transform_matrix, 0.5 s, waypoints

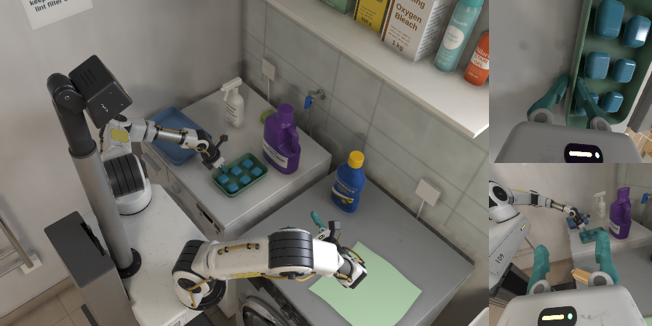R 388 -209 339, 7 100 -7, 100 -7 1, 72. L 488 294 17, 37 -23 -90, -5 -97 23, 2. Camera -212 -671 1478, 41 49 -77, 78 -63 1
right matrix: -0.004 0.998 0.069 0.388 0.071 -0.068 0.995 -0.209 0.997 0.009 -0.070 0.339; gripper: 0.072
left matrix: 0.928 -0.048 0.369 0.488 0.040 -0.973 -0.228 0.294 0.370 0.226 -0.901 0.017; gripper: 0.002

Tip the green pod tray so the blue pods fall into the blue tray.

right matrix: -0.005 0.998 0.069 0.387 0.071 -0.068 0.995 -0.209 0.997 0.010 -0.071 0.339
left matrix: 0.928 -0.049 0.370 0.482 0.039 -0.973 -0.228 0.294 0.371 0.226 -0.901 0.043; gripper: 0.000
